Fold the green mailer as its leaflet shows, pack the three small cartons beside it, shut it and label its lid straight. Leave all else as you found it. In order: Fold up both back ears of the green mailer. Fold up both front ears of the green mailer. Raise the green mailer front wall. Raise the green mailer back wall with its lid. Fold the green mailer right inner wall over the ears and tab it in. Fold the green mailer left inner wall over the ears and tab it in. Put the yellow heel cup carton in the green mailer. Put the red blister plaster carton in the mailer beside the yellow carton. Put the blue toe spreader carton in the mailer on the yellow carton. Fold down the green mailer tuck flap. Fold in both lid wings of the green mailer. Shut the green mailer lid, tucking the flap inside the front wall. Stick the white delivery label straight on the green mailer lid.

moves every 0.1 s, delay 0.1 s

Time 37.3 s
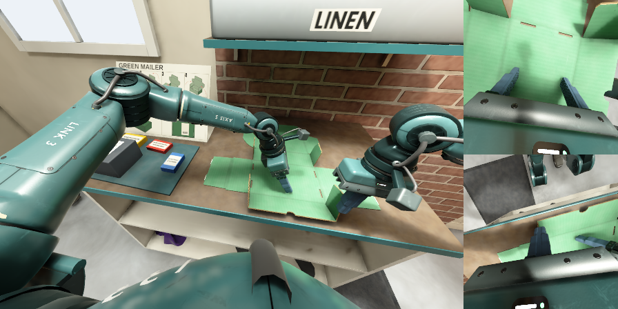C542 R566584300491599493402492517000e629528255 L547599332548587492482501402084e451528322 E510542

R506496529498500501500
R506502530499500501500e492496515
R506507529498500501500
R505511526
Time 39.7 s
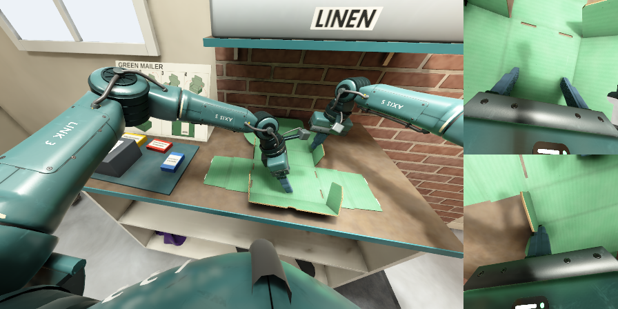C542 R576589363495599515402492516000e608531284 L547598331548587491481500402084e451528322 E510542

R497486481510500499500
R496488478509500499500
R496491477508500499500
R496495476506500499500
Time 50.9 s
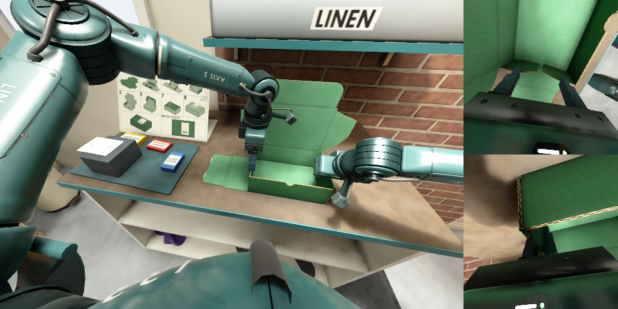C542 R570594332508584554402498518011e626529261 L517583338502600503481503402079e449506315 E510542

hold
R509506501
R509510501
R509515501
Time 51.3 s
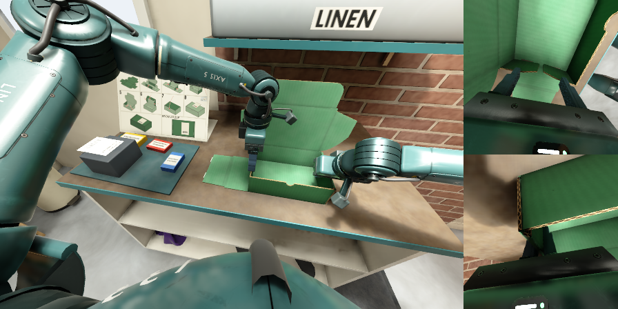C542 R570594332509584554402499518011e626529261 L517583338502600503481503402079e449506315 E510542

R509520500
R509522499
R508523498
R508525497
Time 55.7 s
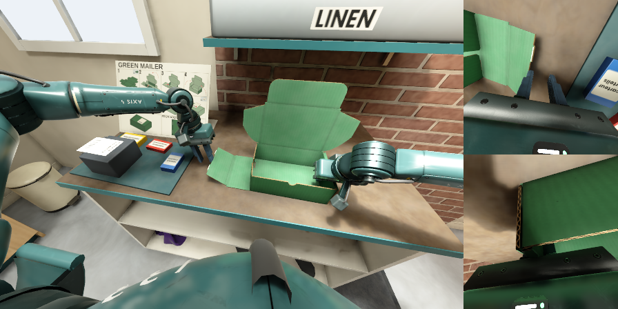C542 R572598332510585551402501519009e626530261 L479593349527596494406527520030e405526310 E510542

L530500493
L530504493
L523509495501500503500
R501505502503501500500 L513514497502500507500
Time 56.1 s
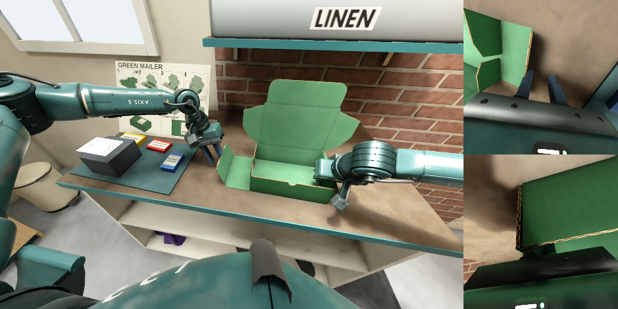C542 R572598332510585551402501518009e626530262 L490592346533594493408534520030e409527313 E510542

L508520498502500509500
L506522498501500508500
L507517498498500499500
L510510497495500489500
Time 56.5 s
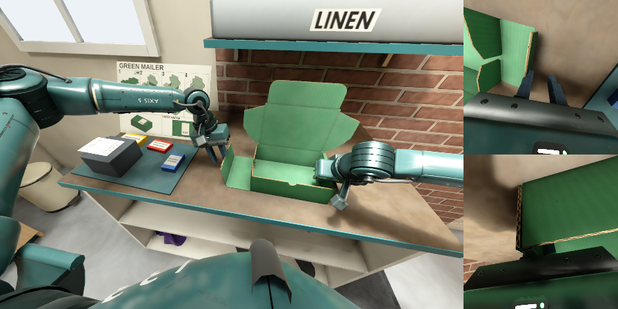C542 R572598332510585551402501519009e626531262 L492592347527596496406527521030e413525315 E510542

L515502496494500483500
L521494495495500482500e491513497
L520484496497500484500
L521483496498500487500
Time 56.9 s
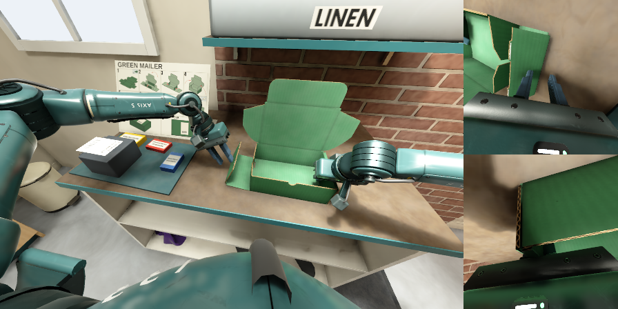C542 R572597332510585551402501518010e626530261 L498590344550586489416552518031e407531312 E510542

L523484496
L525485495
L527487495500500501500
L526491495501500504500
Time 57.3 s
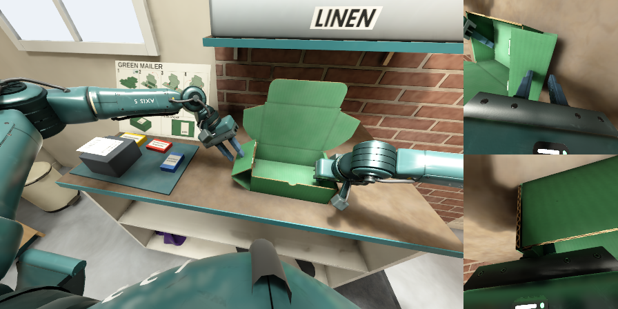C542 R572598332510585551402501518009e626530261 L508583342555583488419556518032e412530314 E510542

L525494496506500510500e531477509
L523497496511499515500e537467507
L520501497518498519500
L514506498522497522500
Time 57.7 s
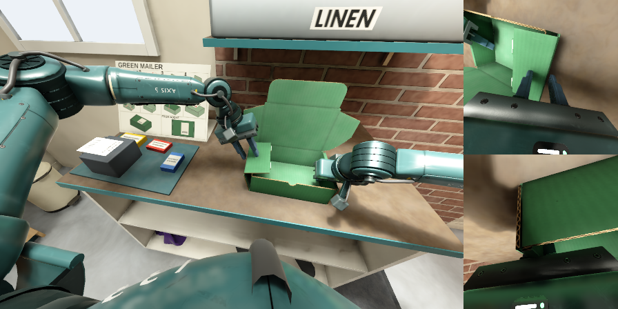C542 R572598332510585551402500518009e626530261 L517581340542591498412541522032e422522317 E510542

L508510499524496521500
L503514500523494518500
L500517503522494512500
L499518507520496507495
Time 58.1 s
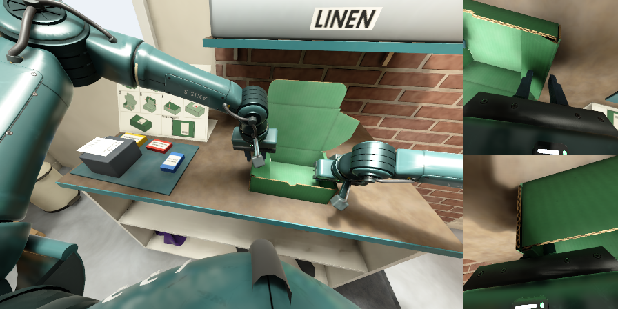C542 R572598332510585551402500518010e626530262 L521586340514592536403505523033e444505315 E510542

L498519511516497503500
L499518512512499500486
L498517509507500499500
L495516507503499500492e503505502
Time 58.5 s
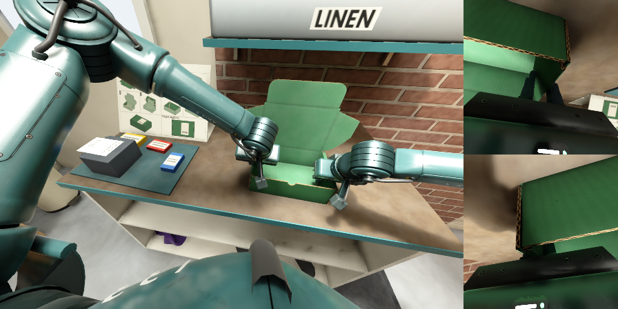C542 R572598332510585551402501519010e626530262 L521592343512584553402500522020e451505315 E510542

L494513506500499500500
L494509505499499501492
L494505504499499501500
hold
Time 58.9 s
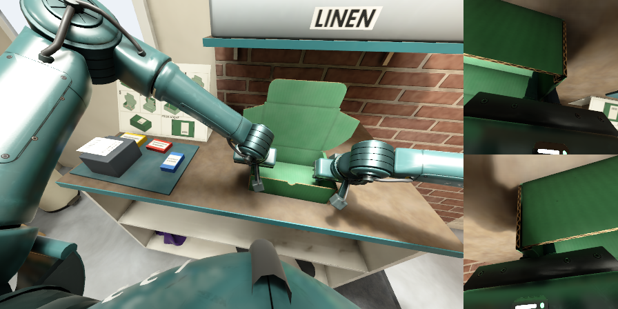C542 R571598332510585551402501519010e626530262 L520594344512583554402500522011e451506315 E510542

L496509503
L496513503
L496519502
L496521500
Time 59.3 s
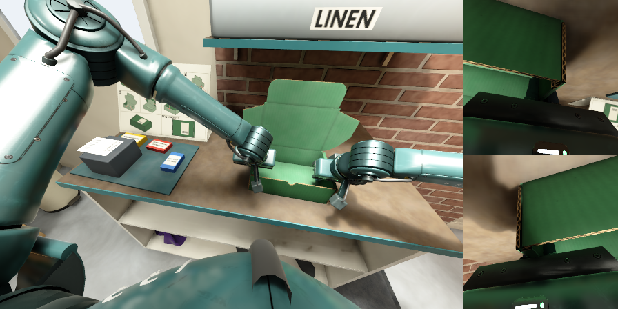C542 R571598332510585551402501519010e626530262 L520595344513583554402501522010e451506315 E510542

L496522499
L496524499
L496523499
hold
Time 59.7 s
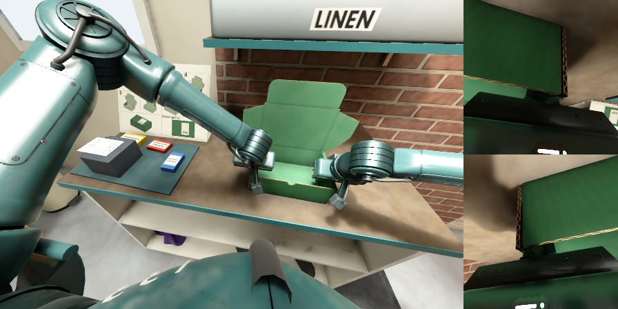C542 R571598332510585551402501519010e626530263 L520597344512584552402501522010e452508316 E510542

hold
hold
R500502502500500500500 L500501502500500500500
hold
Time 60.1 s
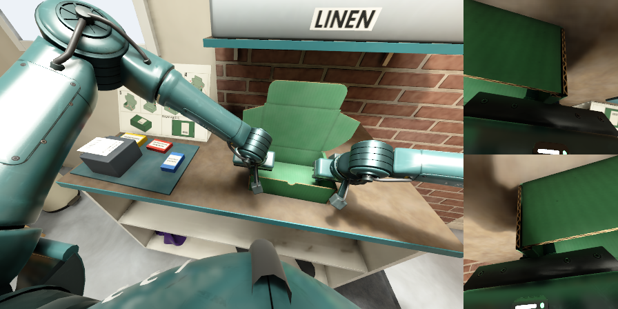C542 R571598332510586551402501519010e625530262 L519597343511586549402501522010e451508316 E510542

R501502501
L501501501
hold
hold
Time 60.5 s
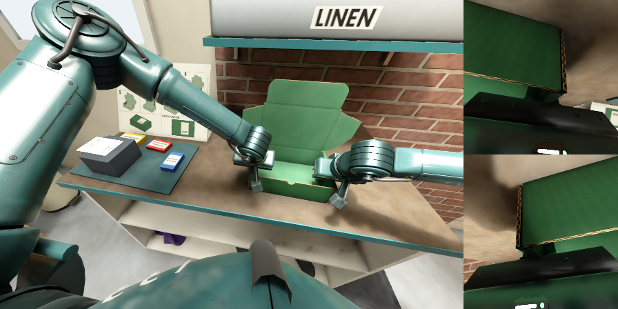C542 R571597332511585551402501519009e625530262 L519597344512586550402501522010e451508316 E510542

R500500500500500500500 L500500500500500500500
hold
hold
hold
hold
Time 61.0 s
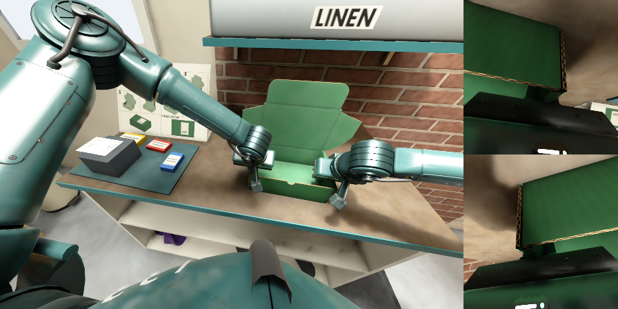C542 R571597332511585552402501519010e625530262 L519597344512586550402500522010e451508316 E510542

R500501500500500500515 L500501501500500500515
hold
hold
L500501500
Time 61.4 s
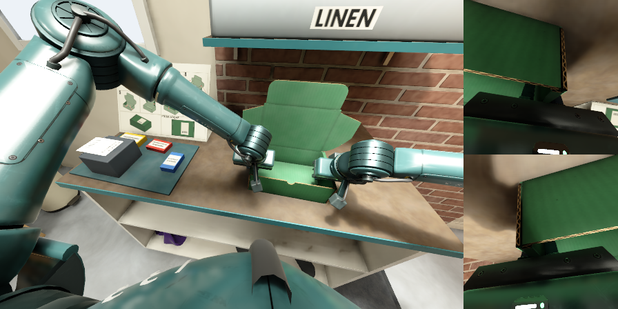C542 R571597332511585552402501519019e625530262 L519597344512586550403501522024e450508316 E510542

R501498499 L500500500502499500500
R502487497502500501500 L498498500504499500500
R502474494500500501500 L497493498
R500461489494500502500 L497480496500500500500
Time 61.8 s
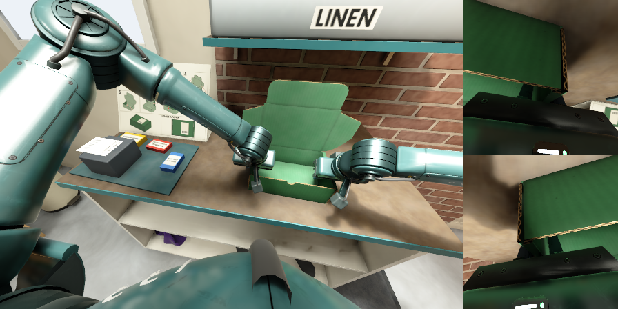C542 R572594331510584553402500519024e627529259 L519596343511584552402500522024e451507315 E510542

R497455485488500502500 L498466494495500501500
R496458484487499503500 L497459490491500502500
R500466486488503507503 L497459487489500502500
R511474489487515520500 L498465487490500502500
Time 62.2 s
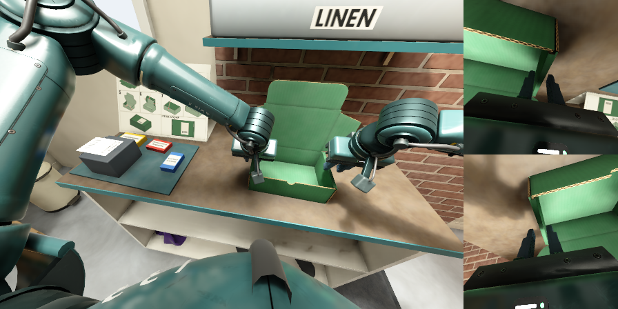C542 R571578326508591541402500519024e626523257 L518585341510588547402500522024e446501312 E510542

R522479490485527532506e513507469 L496474491492499502514
R527481491483535538500 L487486500495498501500
R525480493481539537508 L476495508497496500525e479498497
R519481495477541533500 L469500513498495500500
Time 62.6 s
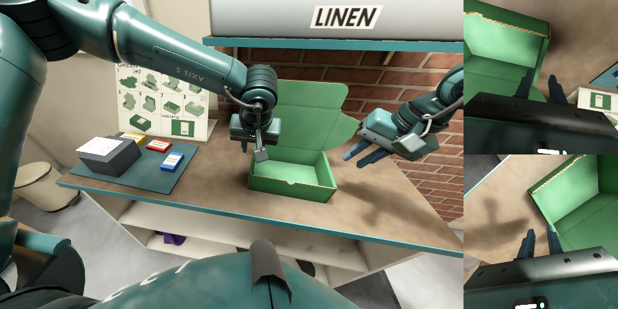C542 R578568322481595523420471552025e631524246 L515573338508593537402500520037e440497310 E510542

R515483496473541530500 L465501514498493500522
R512484498470542527500 L458501516498490500500
R510483500468542524500 L451500519497487500514
R508483502466541523500 L444500520496482500500e464505491
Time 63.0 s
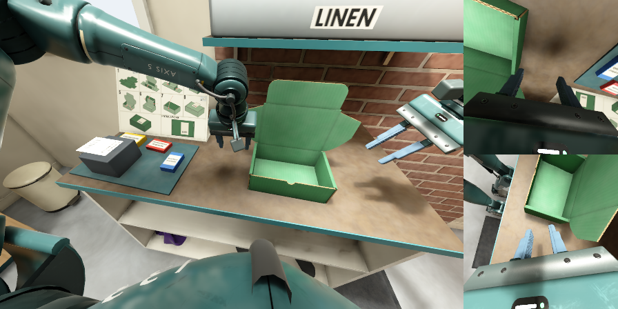C542 R586561320450586511480476595033e632527241 L500573343504594535401501510068e428498309 E510542

R507484503464540522500 L439500521495478499500e464506489
R506485504463539521500 L438501521494476499500e466508489
R505485504461537521500 L437501521493475499500e465517491
R505485505459535521500e499497502 L438501521493474499500e468520492
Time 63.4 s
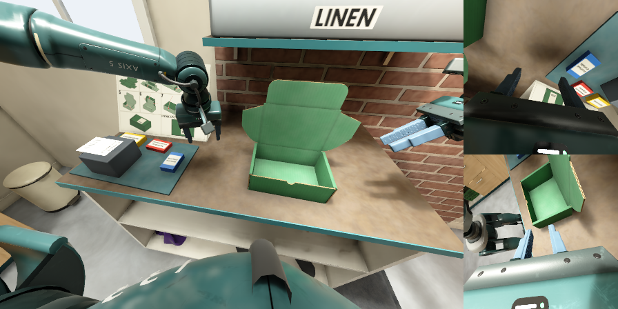C542 R589553321427568508542536583033e633528242 L472573353495596526403502476076e409503304 E510542

R504485507457533521500e499497503 L437501521494474498500
R502485508455531521500e498497505 L438502521495474498500e475520493
R501487509453528521500 L439502521495475498500e479521494
R500486511452526521500 L439503521495475497500e483517494
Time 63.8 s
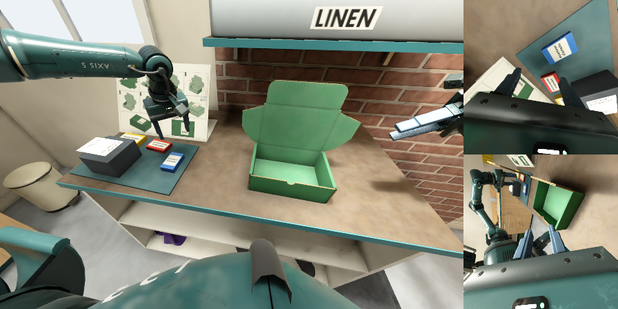C542 R590547324413549509550585519033e632526244 L446574362491599515419501442076e398512301 E510542

R499486512451523521500 L439501521496475496500e488511495
R499488513450521521500 L439502521497476496500e492510497
R498489515449519520500 L440502521497476496500e497510501
R498489517448516520500 L442502521497476495500e502510506
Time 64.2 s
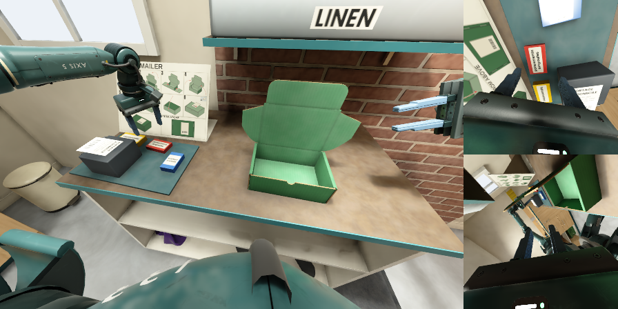C542 R590542328406531512522585452033e631526247 L424574370493600507441501420076e395515299 E510542

R497488518447514520500 L445502520498478496500e506510510
R497490520447512520500 L453503518498482497500e512508513
R498491518453510518500 L466502513499486498500e512507513
R499495510472506511500 L483501507e506506508
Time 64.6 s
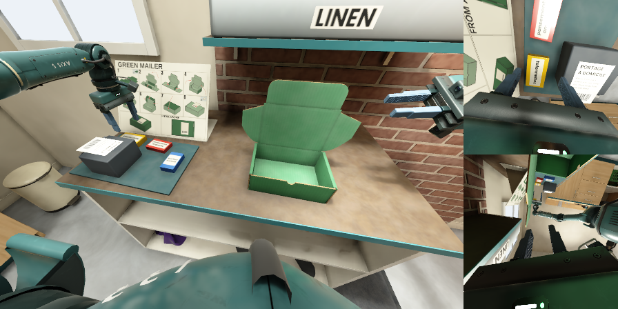C542 R588537336403515516489529405033e629524252 L401575378499600501469500405076e397520303 E510542

R500498503490502504500e500503500 L494500502500498500500
hold
hold
hold
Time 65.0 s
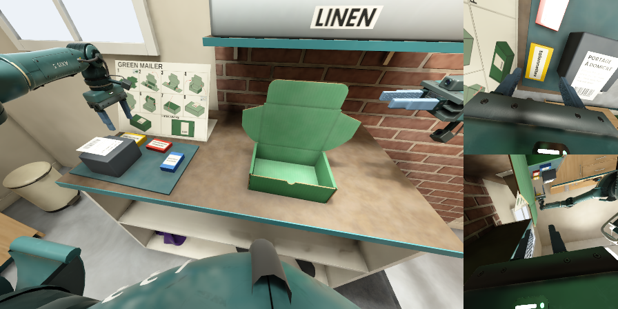C542 R588536339402510519482503402033e628524254 L396575380500600500475500403076e399521305 E510542

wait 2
R500500499
hold
R500500499
hold
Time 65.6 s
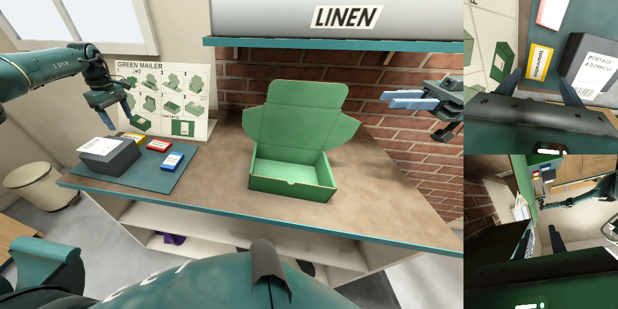C542 R588536338402511518482503402033e628524254 L397575380500600500475500403076e399521305 E510542

hold
L500515503
L500530506500501500500
L500540505
L500538502
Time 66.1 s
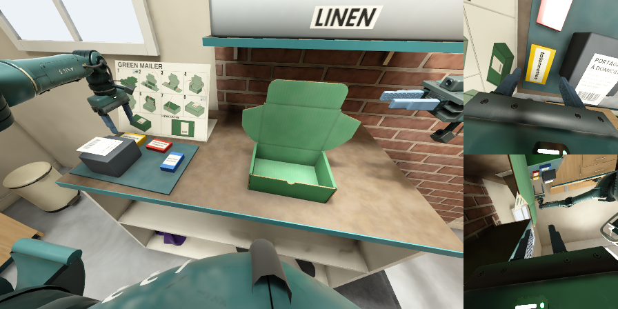C542 R588536338402511519482503402033e628524253 L397584381500600500474500403076e400526307 E510542

L500533500
L500527500
L500516500
hold
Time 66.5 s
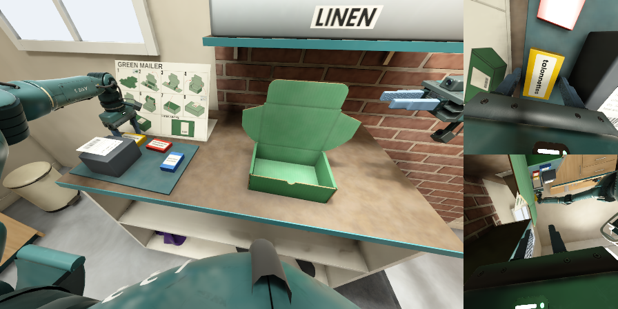C542 R588536338402511519482503402033e628524254 L397595381500600500474500403076e400530307 E510542

hold
L500500500500500500496
hold
hold
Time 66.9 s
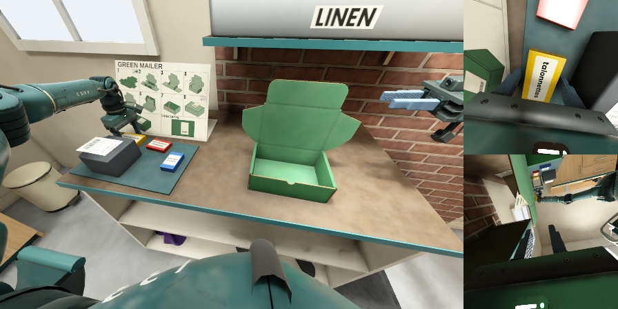C542 R588536338402511519482503402033e628524254 L397597381500600500474500403072e399531307 E510542

L500499500500500500496
hold
L500500500500500500496
hold
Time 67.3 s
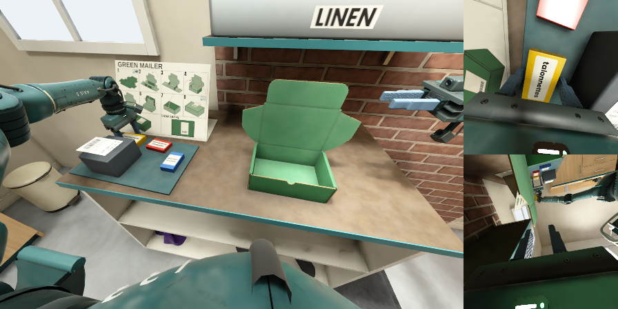C542 R588536338402511519482503402033e628524254 L397597381500600500474500403064e399531307 E510542

L500500500500500500496
hold
L500500500500500500496
hold
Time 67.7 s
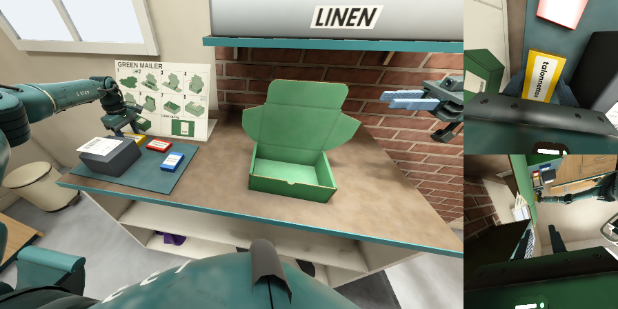C542 R588536338402511519482503402033e628524254 L397597381500600500474500403058e399531307 E510542

L500500500500500500496
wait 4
L505483499500502500500
L512467496500505500500
L528460489500512500500e492474488
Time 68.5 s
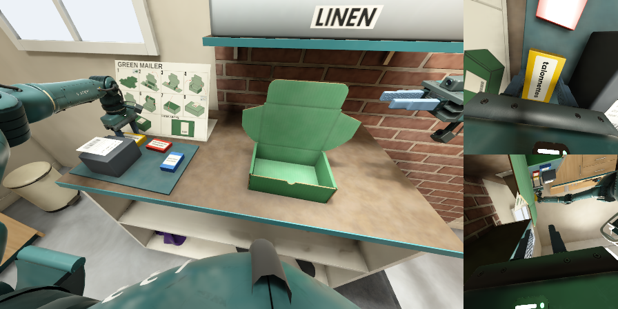C542 R588536338402511519482503402033e628524253 L398593381500600500472500404057e399527306 E510542

L543467482500518500500e491475488
L555477477499522500500e493480488
L561484475499525500500
L563487475499526499500
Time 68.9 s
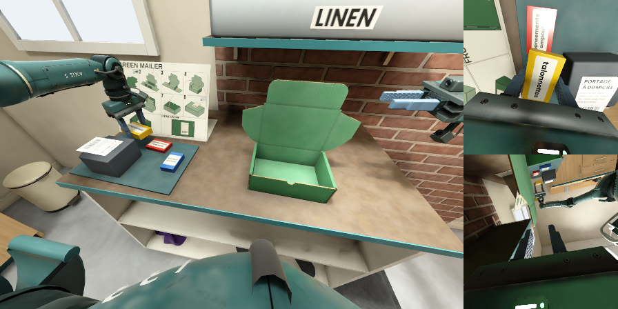C542 R588536338402511518482503402033e628524254 L417580373499600500447500415057e396519301 E510542

L563488475499526499500
L563490475499526499500e511489505
L564492474500528499500e516488508
L564493475500528499500e520488510
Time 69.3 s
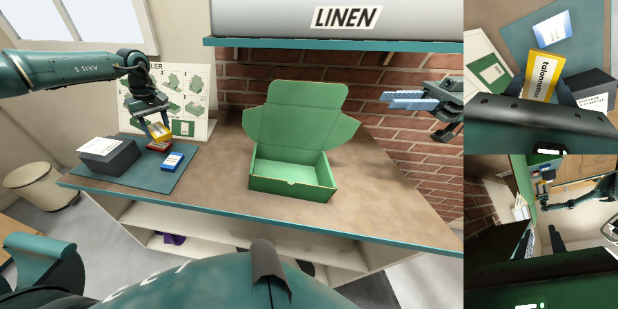C542 R588536338402511518482503402033e628524254 L443576363500600500419500441057e400514303 E510542

L564496475500529500500
L565497475499529500500
L563498475499529499500
L564498475500527499500e536493515
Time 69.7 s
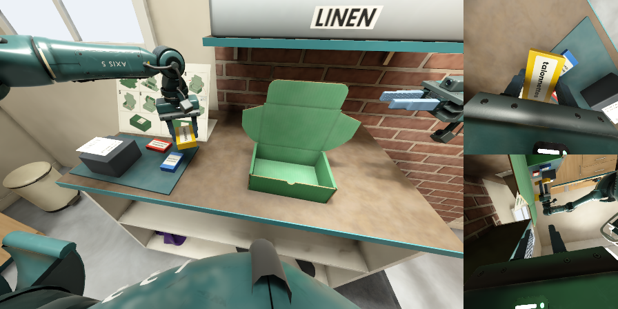C542 R588536338402511518482503402033e628524254 L466574353499600500404499474057e408512307 E510542

L564498477500524499500e542493515
L564499480500519500500e547494514
L564500484500514500500e551498513
L564501486500508499500e554500510
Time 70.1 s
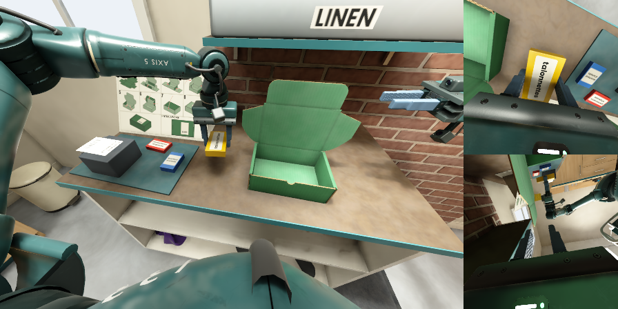C542 R588536338402511519482503402033e628524254 L493574344499600500400499509057e425509314 E510542

L565502487500505499500e557501506
L565502489
L566501489500502500500
L565502489500502500500
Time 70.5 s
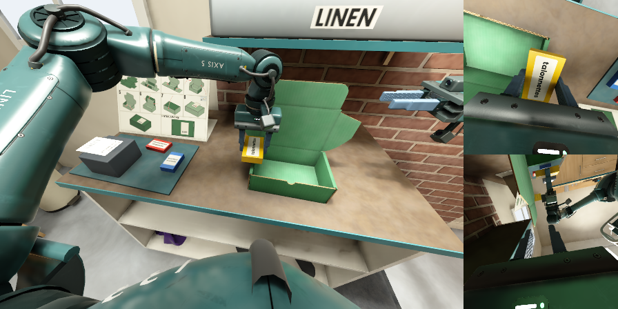C542 R588536338402511519482503402033e628524254 L520574338500600500402500518057e449510316 E510542

L563502489501502499500
L555502491501502499500
L543501493
L523500497
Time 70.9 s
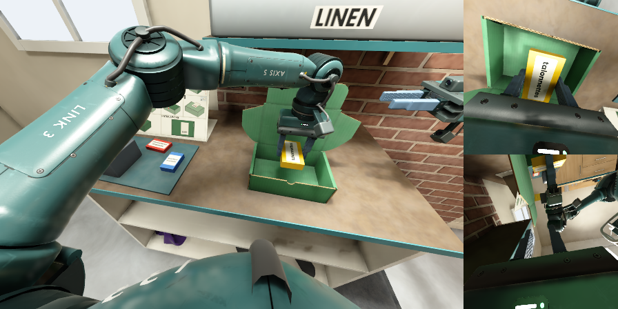C542 R588536338402511519482503402033e628524254 L546575333500600500402500521057e474515312 E510542

L508499500
L500500501
hold
L499503500
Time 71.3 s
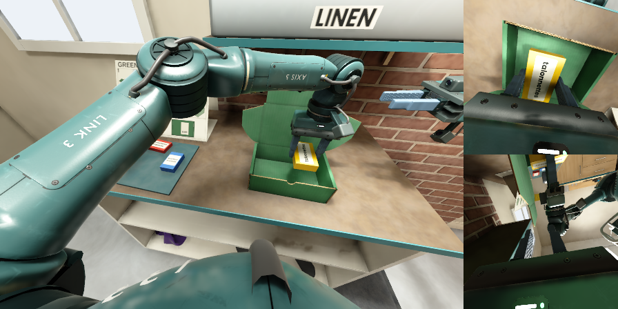C542 R588536338402511519482503402033e628524254 L552575332500600500402500521057e481517310 E510542

L500516501
L500532501
L500543500e502517504
L499545500
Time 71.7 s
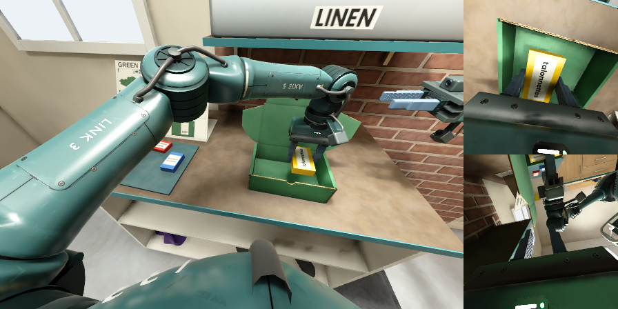C542 R588536338402511519482503402033e628524254 L552582332500600500402500521057e481520311 E510542

L500537499
L500526500500500500515
L500512500
L500504500
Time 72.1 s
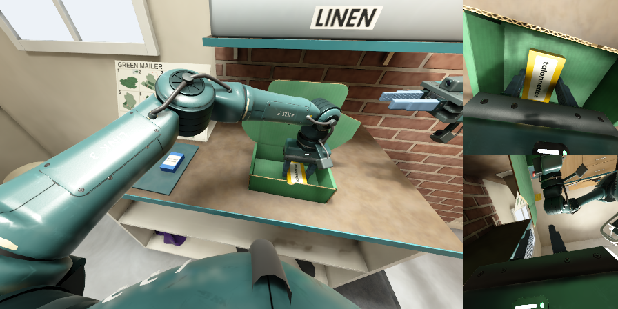C542 R588536338402511519482503402033e628524254 L552598332500600500402500521063e482528312 E510542

hold
hold
hold
L500482500
L499463500
